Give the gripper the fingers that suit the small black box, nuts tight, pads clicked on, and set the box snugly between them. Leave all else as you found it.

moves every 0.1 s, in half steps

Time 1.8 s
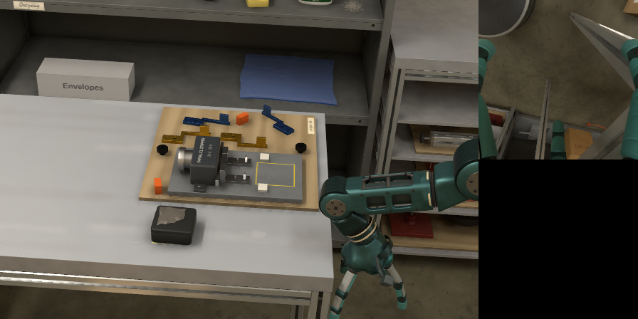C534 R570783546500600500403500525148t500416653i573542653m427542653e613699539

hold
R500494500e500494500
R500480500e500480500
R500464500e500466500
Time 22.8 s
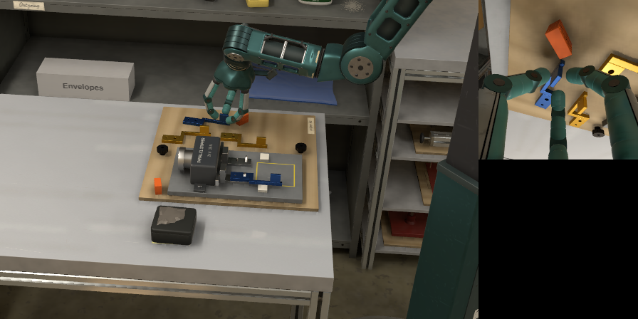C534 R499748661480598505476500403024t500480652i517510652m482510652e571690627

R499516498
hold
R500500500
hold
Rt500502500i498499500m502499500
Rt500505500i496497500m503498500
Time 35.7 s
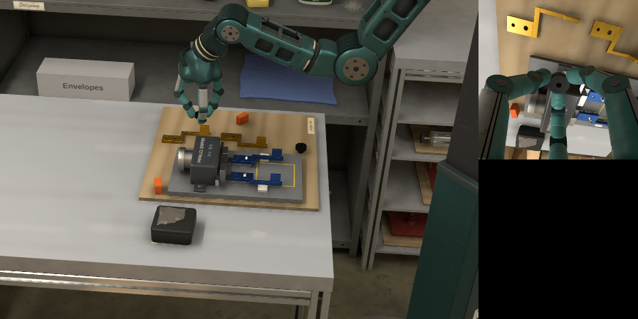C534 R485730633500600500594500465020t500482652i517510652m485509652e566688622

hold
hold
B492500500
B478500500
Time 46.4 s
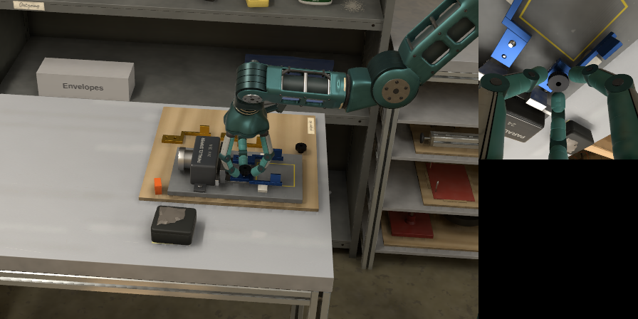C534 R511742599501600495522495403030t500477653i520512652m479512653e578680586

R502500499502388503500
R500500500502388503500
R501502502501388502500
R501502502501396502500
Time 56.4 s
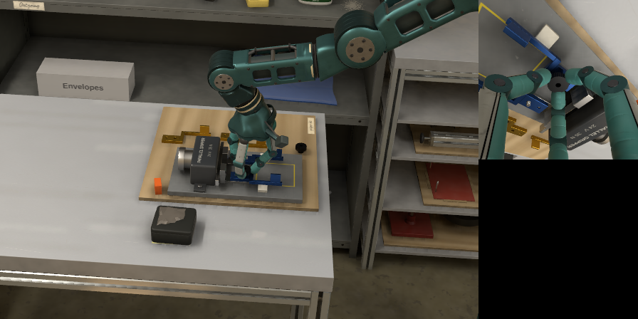C534 R511743599491600502401491494020t500481652i516509652m484509653e561662591

R500498500496614500500
R500498500497614502500
R500498500498614501500
R500498500497614499500
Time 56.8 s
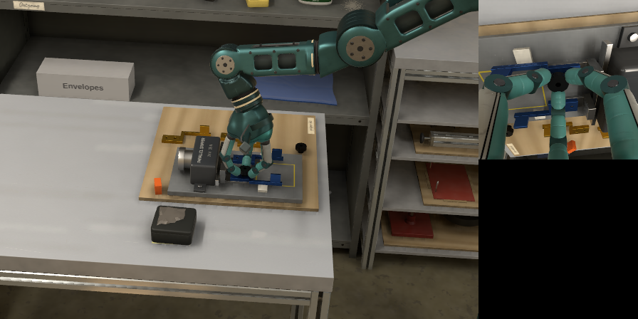C534 R511743599494600507421491561020t500481652i516509652m484509653e563664596

R500500500496614500500
R499498503495614503500
R501498502495614503500
R501498502495614503500
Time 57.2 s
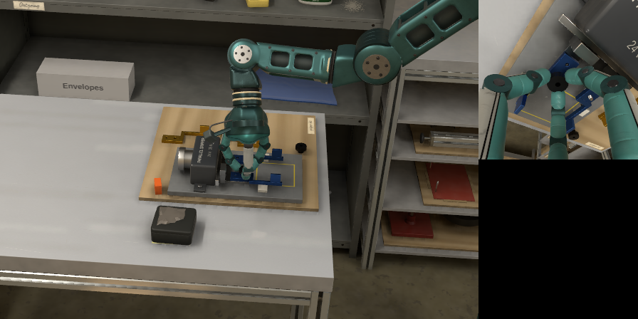C534 R511743599501600507501493600020t500481652i516509652m484509652e573675599

R500498500495614503500
R500500500498614504500
R501498502498614504500
R501498502499614506500
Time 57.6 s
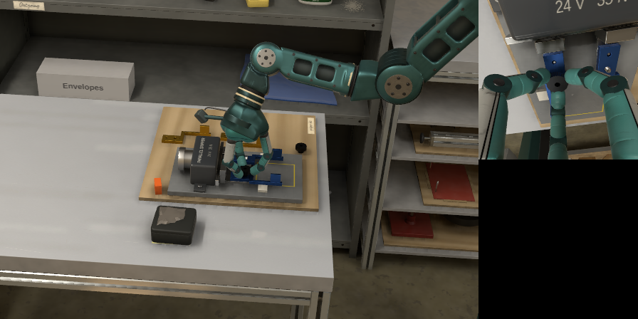C534 R511743599505600503574494567020t500480652i515509652m484509652e584684596

R500500500499614506500
R500498500500606504500
R500498500500568504500
R499498498500528504500i489493494m512492494
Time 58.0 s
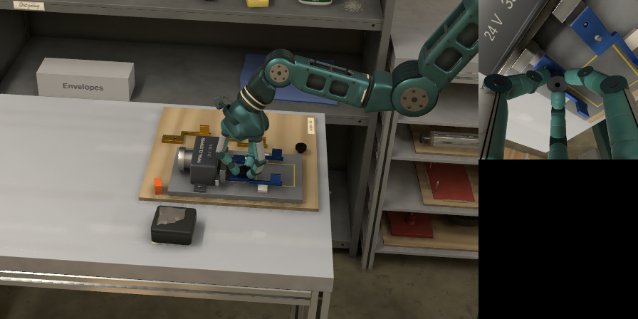C534 R511743599504600500599496514020t500481652i515509652m484509652e591688592

Rt500508497i491494495m510493495
Rt500506497i493495496m508494496
Ri493495496m508494496
Ri493495496m508494496
Ri492494496m508494496
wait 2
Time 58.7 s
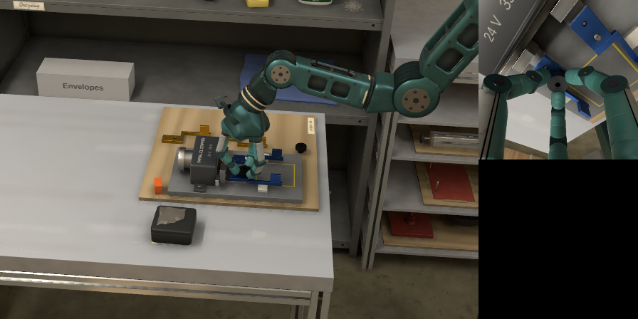C534 R511743599503600500599497512021t500481652i516509652m484509653e592689592

R499498498500490500500t500503499i496497498m504497498
R499498498500474500500t500501500i500500501m501500500
R499496498501440497500t500499500i501500500m499500500
R500498500501408497500t500498500i501501500m498501500
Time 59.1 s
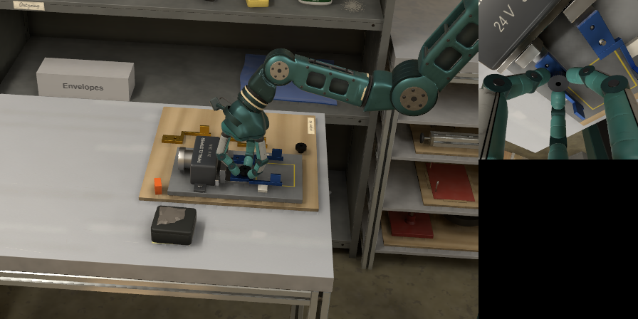C534 R511742599504600501594496533023t500480652i518510653m484510653e590688593

R500498500501390497500t500498500i501501499
R500500500500388500500
R498500501500388500500i500500499
R500500500502388499500t500501500
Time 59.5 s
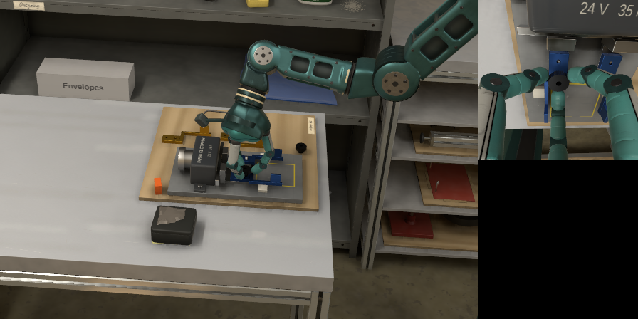C534 R511742599503600504551495586027t500478652i519511652m482510653e581682597

R500498500502388499500
R500498500502388499500t500499500i501501500m498501500
R500498500503388501500t500499500
R500500500503386501500
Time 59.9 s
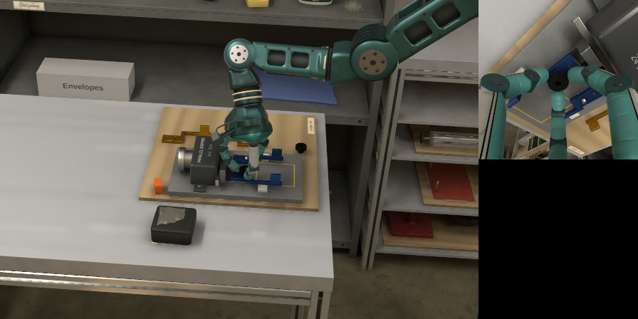C534 R511742599497600507463492592028t500478652i519511652m481511653e570671598

R502500499503386501500
R502498499500388500500t500499500
R500498500500388500500
R500498500500388500500
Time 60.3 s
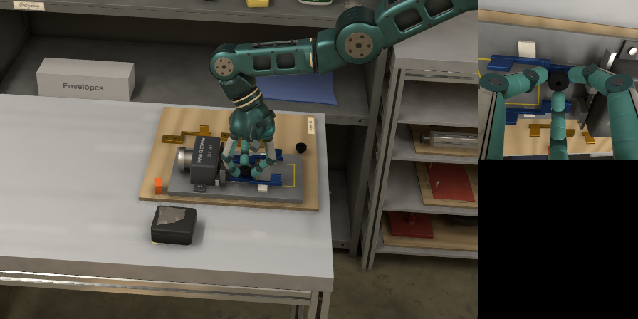C534 R511742599492600503407491535029t500477652i520511652m480511653e561662595

R500500500502388499500
R500500500502388499500
R500500500502388499500
R500500500502388499500
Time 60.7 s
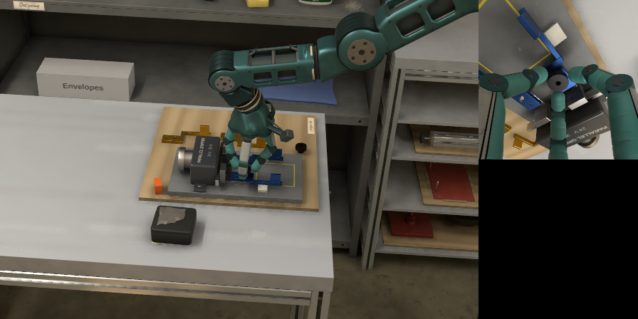C534 R511742599492600496411492456029t500477652i520511652m480511653e563664590

R499500498502388499500
R500500500502386499500
R500500500503388501500
R500500500504388500500
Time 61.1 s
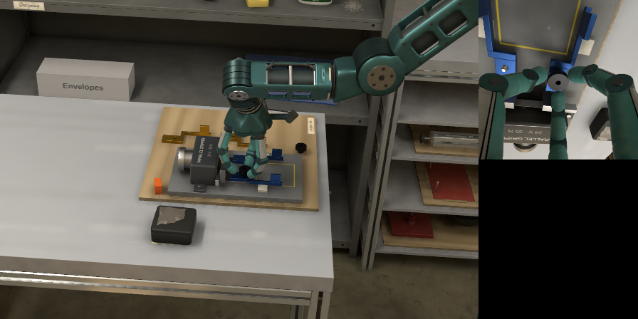C534 R511742599497600493462493408029t500477652i520511652m480511653e572675586

R502500499504388500500
R502500499503388501500
R502502499501388502500
R502502499501388502500
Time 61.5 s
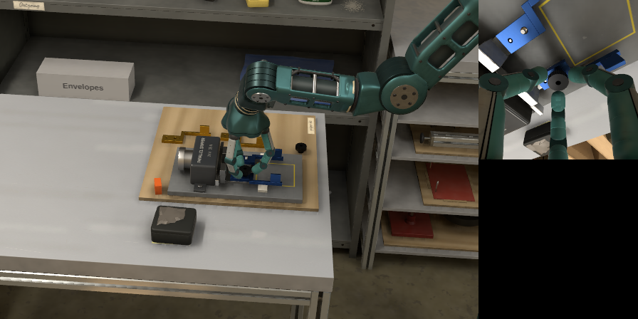C534 R511742599503600496551495414029t500477652i520511652m480512653e584684586

R502502499502388503500
R501502502500396504500
R499500503499432503500
hold
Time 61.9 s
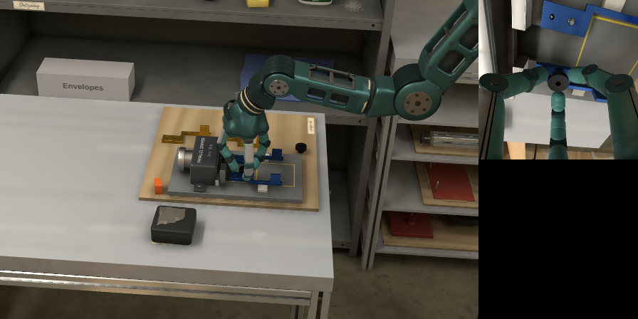C534 R511742599503600499594497466029t500477652i520511652m480512653e591688589

hold
hold
hold
hold
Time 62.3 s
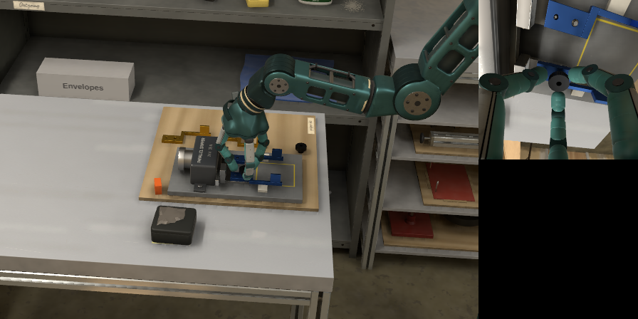C534 R511742599503600498594497467029t500477652i520511652m480512653e591688589

R503502501
R503504501
hold
hold
hold
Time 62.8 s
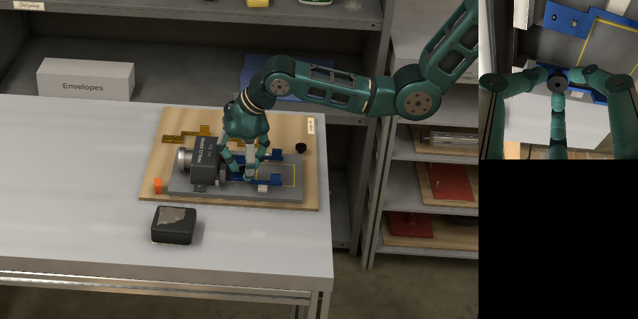C534 R511743599503600498594497467029t500477652i520511652m480512653e592689589

R500498500500502500500t500504500i497498500m505497499
R500498500500504500500
R500500500500508500500t500504501i497498501m505497500
R500500500500518500500t500499500i496498500m501500500
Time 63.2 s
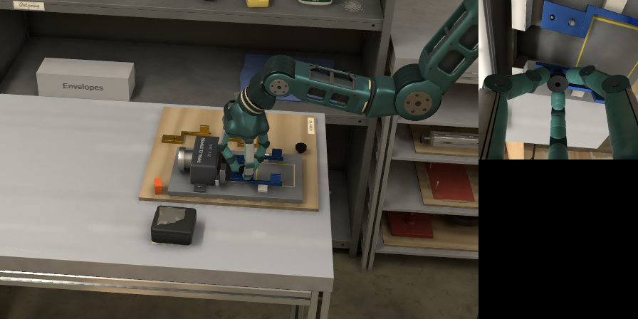C534 R511743599503600498593497464023t500480653i517510652m483510653e591689589

R501500502499554498500t500501500i499500500m501499500
R501502502499590498500t500505498i495497497m506496497
R500500500499608498500t500509497i492496496m511494495
R498500501499614498500t500511495i489494494m514492492
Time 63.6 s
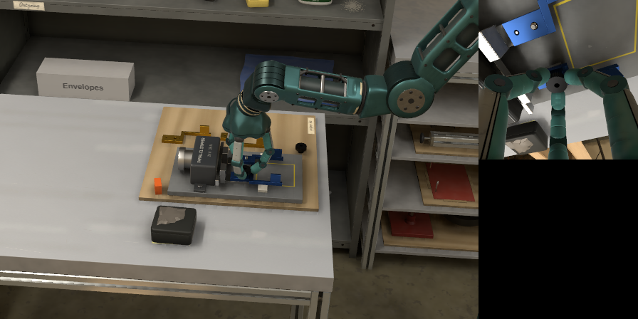C534 R511743599502600495552495415021t500480653i515509652m483510653e587686587

R498500501499614498500
R500498500499612498500
R501498502497612499500
R501498502497614499500
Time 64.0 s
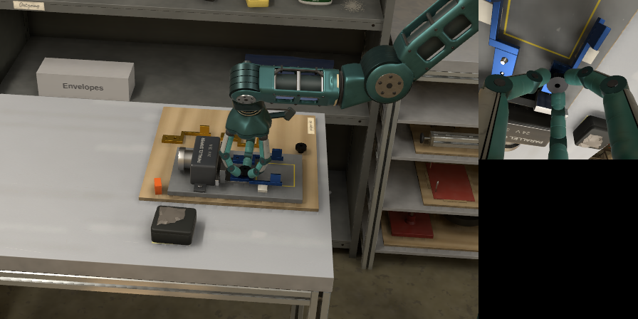C534 R511743599498600494482493402020t500481652i515509651m484509652e575677586

R501498502497612499500
R501498502498612501500
R501498502498612501500
R501498502498612501500
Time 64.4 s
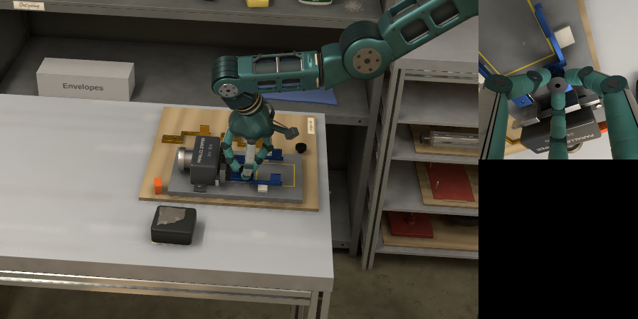C534 R511743599493600497416492446020t500481652i515509652m484509652e564667589

R504498502498614501500
R503498501498614501500
R503498501498614501500
R503498501498614501500
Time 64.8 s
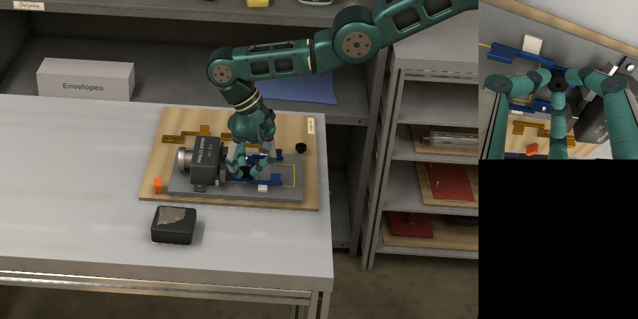C534 R511743599492600504403491524020t500481652i516509652m484509652e560661594

R501498502497614502500
R501498502496614500500
R501498502496614500500
R501498502497614502500
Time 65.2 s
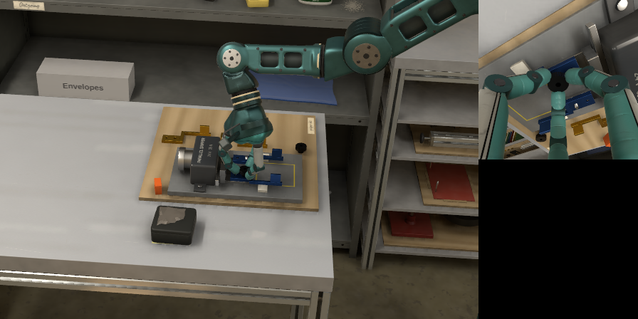C534 R511743599498600508461492592020t500481652i516509652m484509652e567669598

R501498502497614502500i488494494m513494494
R501498502497616502500i488494494m513494494
R501498502495614503500i488494494m513494494
R503498501496614505500i488494494m513495494
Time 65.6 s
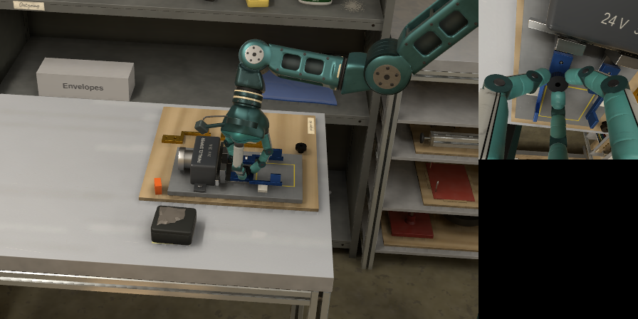C534 R511743599504600505541494591020t500481652i516509652m485509652e579680598

R503498501499614506500i488494494m513495494
R503498501500614504500m513495494
R502498499500614504500m513495494
R500498500500606504500i489494495m513495494
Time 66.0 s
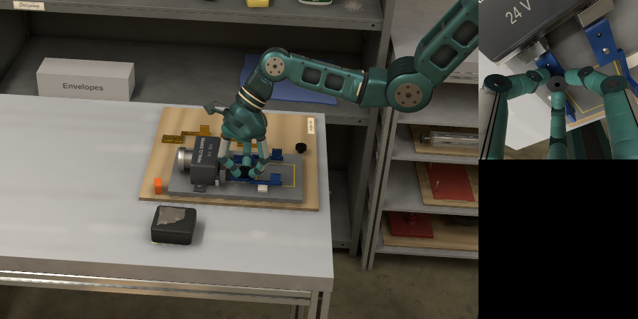C534 R511743599506600501591494541020t500480652i515509652m485509652e589687594

R500498500500568504500m513495494
R500498500500526504500m513495494
Rm513495494
Rm513495493
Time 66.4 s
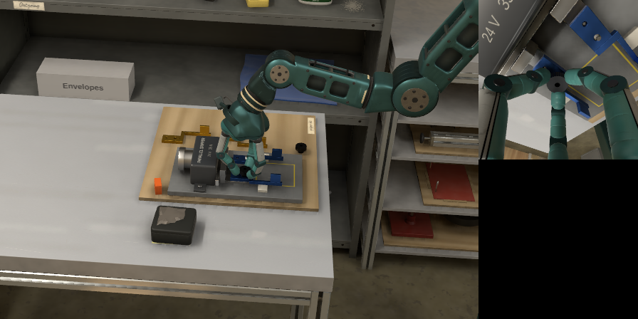C534 R511743599504600500599496512020t500480652i515509652m484509652e591688592

R500498500501500502500t500507498i493496497m510497496
Rm510497496
R500498500500496500500t500503499i496498498m505498498
R500498500500486500500t500500499i499500500m501500500
